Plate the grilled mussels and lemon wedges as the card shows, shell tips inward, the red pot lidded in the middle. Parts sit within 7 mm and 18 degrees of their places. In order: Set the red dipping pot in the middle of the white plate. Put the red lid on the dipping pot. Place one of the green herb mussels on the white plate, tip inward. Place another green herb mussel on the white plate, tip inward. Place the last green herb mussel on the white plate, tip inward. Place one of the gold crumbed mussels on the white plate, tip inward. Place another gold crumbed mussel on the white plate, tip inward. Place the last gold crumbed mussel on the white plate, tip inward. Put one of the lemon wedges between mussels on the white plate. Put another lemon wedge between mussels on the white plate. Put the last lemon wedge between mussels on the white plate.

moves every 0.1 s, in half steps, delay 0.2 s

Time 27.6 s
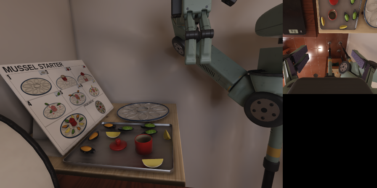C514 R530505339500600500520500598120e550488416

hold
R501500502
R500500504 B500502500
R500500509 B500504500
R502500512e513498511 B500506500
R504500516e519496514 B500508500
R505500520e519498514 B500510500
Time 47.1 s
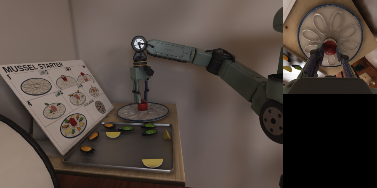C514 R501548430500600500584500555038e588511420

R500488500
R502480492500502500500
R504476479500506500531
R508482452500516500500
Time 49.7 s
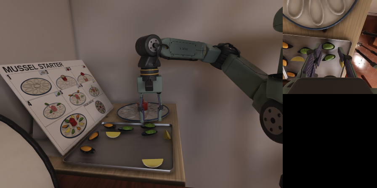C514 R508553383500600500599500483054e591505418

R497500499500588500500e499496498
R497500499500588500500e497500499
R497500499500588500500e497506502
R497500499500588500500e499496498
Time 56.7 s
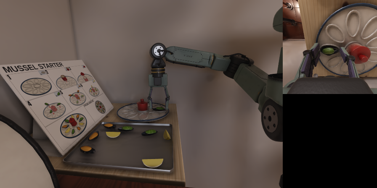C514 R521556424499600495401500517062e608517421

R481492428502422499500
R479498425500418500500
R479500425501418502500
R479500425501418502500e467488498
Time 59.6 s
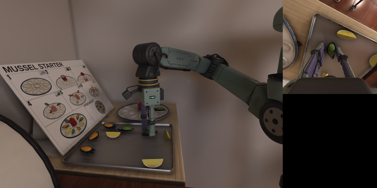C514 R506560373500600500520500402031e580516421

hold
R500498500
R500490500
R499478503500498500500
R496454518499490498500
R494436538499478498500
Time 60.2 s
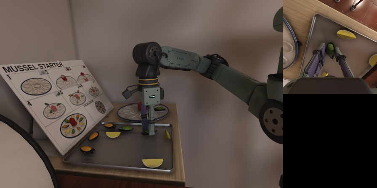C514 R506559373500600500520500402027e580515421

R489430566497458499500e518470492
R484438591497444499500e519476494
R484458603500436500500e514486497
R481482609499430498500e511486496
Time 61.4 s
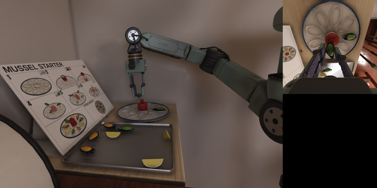C514 R497540428504600498599496484027e579510419

R488518561503462498500
R491532542502476499500e489504497
R494542522503486501500e505502502
R497542506503494501500e515510506
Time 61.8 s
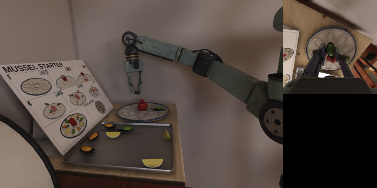C514 R494542446505600500597495522027e571512418

R500536500e511512508
R500526500
R500516500
hold
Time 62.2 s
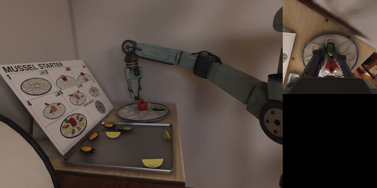C514 R494551449505600501596494528027e572513419

hold
hold
R500512500
R500526500
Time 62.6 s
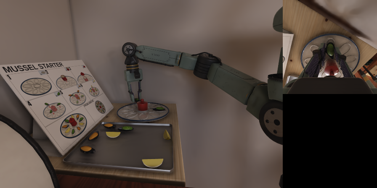C514 R494553449505600502596495528027e573514419

R500528500
R500524500
R501514502
R501506502500500500511
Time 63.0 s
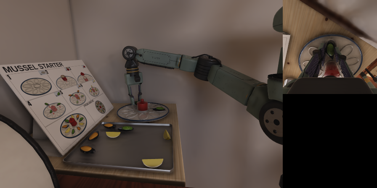C514 R494557449505600502596495528027e574516420

R500502500
hold
hold
hold
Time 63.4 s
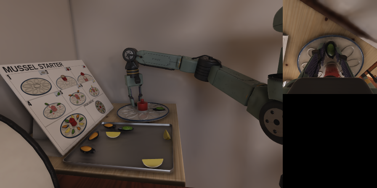C514 R494559449505600502596495528034e574517421

hold
R500500500
R499492498
R500478496500498500500
R497452479500490500500
R495428455498478501503
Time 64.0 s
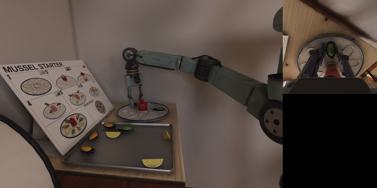C514 R494558449505600501596495528038e574517421

R493418426499464503500
R488420401499452503500
R488442392498446501500
R488466388498444501500
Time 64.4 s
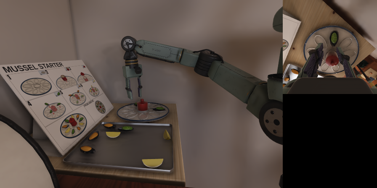C514 R493544439504600502590496544041e574510418

R487498386498444501500
R486524389496446500500
R487546386496444500500
R488556392496446500500
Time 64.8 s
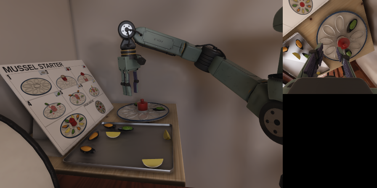C514 R490536415501600503565497576041e573507417

R489556403496452500500
R490552416496460500500
R492538440497470502500e481516499
R495524462498480501500e494496497
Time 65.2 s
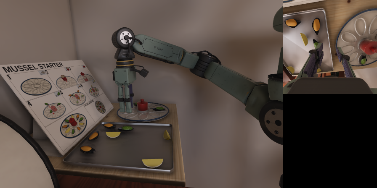C514 R487547392500600501530499596041e568514418

R497512479498490501500e500486496
R500506491e504482495
hold
hold
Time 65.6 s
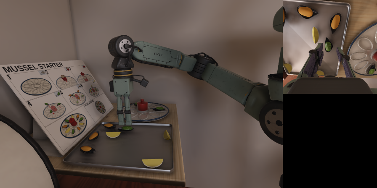C514 R486553382500600500513500599041e566514417

hold
hold
hold
R499512503
R500526504
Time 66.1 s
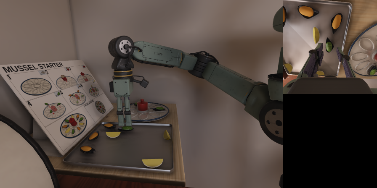C514 R486553382500600500513500599041e567513417

R499530503
R500524500
R500514500
R500508500500500500484
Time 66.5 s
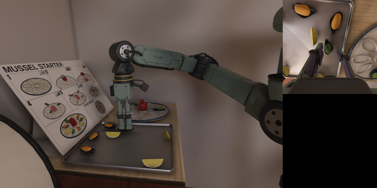C514 R486558382500600500514500599041e567515418

hold
hold
hold
hold
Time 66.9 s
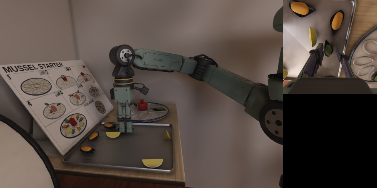C514 R486560382500600500513500599036e567516418

hold
R500498500
R500492500
R501482502500502500500
R500466504500510500500
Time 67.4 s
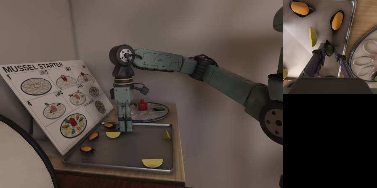C514 R486560382500600500513500599028e567516418

R500454512500522500500
R501460522499544498500
R502472533497564499500
R503488537498574501500
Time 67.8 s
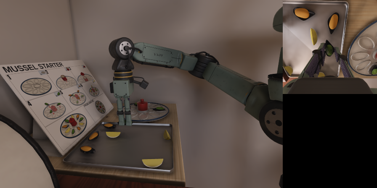C514 R486553383500600500521500598028e567512417

R504496539499578503500
R504498539498580501500e528474496
R504500539498580501500
R504500539501578502500e521490500
